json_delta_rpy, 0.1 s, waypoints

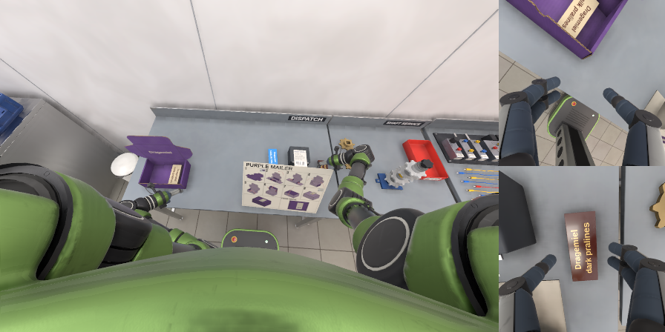R 560 -431 69, 18 0 -98, -1 -100 0, 77, tips 0 -48 145, 12 47 147, -12 46 147. L 306 400 146, 40 -4 -91, 50 -83 26, 63, tips 0 41 146, 12 -39 147, -12 -40 147. Base. Camera 95 4 962, 44 3 -90, 7 -100 0

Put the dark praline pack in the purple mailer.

{"right": {"position": {"x": -1.6, "y": -1.5, "z": -23.0}, "rotation": {"roll": -0.4, "pitch": -0.1, "yaw": -0.1}, "grip": 0.62, "thumb": {"thumb_x": 0.0, "thumb_y": -0.3, "thumb_z": 0.0}, "index": {"index_x": 0.0, "index_y": 0.3, "index_z": 0.0}, "middle": {"middle_x": 0.0, "middle_y": 0.3, "middle_z": 0.0}}, "left": {"position": {"x": 0.1, "y": -0.1, "z": 0.0}, "grip": 0.51, "thumb": {"thumb_x": 0.0, "thumb_y": 0.2, "thumb_z": 0.0}, "index": {"index_x": 0.0, "index_y": -0.4, "index_z": 0.0}, "middle": {"middle_x": 0.0, "middle_y": 0.1, "middle_z": 0.0}}, "base": {"forward": 0.1, "left": 0.4, "turn_left": 0.0}}
